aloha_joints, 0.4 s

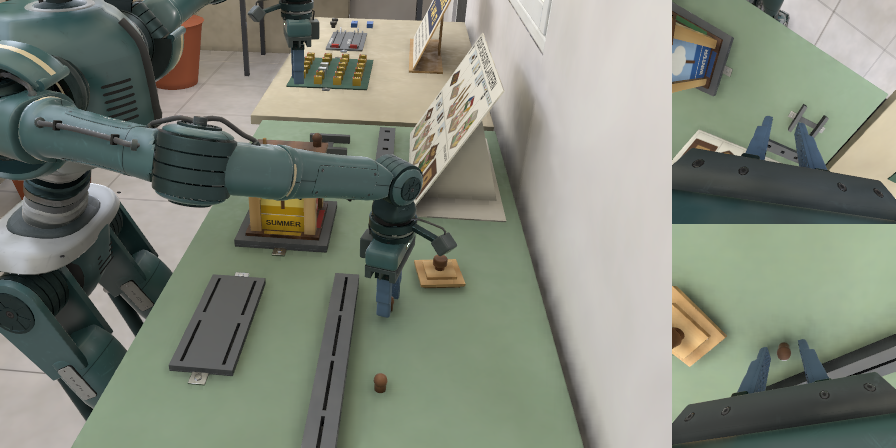R joints 92 25 -112 69 -81 71 57, 563 -164 19, 1 0 -100, -25 -97 0, 40. L joints 129 78 -111 123 -74 100 60, 342 336 215, 0 0 -100, -26 96 0, 32. Torso joints 404. Base. Camera 564 -963 621, -9 86 -51, 99 11 1
[2.257, 1.360, -1.946, 2.139, -1.293, 1.748, 1.044, 0.29, 1.606, 0.433, -1.953, 1.210, -1.408, 1.236, 1.001, 0.36, 0.404, 0.000, 0.000, 0.000]

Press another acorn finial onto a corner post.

[2.256, 1.360, -1.946, 2.139, -1.293, 1.748, 1.044, 0.29, 1.606, 0.433, -1.953, 1.211, -1.409, 1.235, 1.002, 0.00, 0.404, 0.000, 0.000, 0.000]
